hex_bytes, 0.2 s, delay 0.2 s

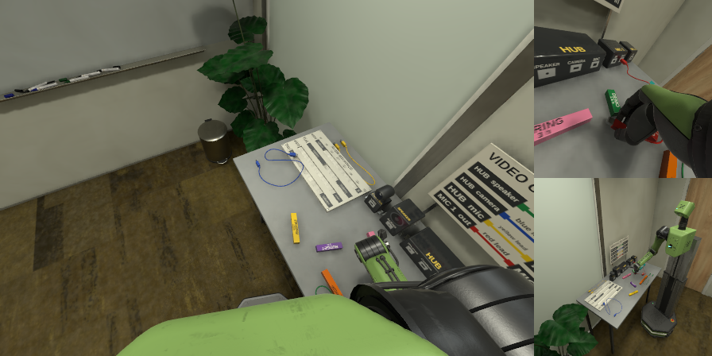R 376 809 106, 5 100 3, 71 -1 -70, 12, tips 15 33 124, 24 60 125, 6 60 125, -10 43 56. Base. Head -9 57. Camera 845, 0 84 54, 100 0 0

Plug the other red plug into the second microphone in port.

800800800800800800FFF800800800800800800800800800800800800800800800800800
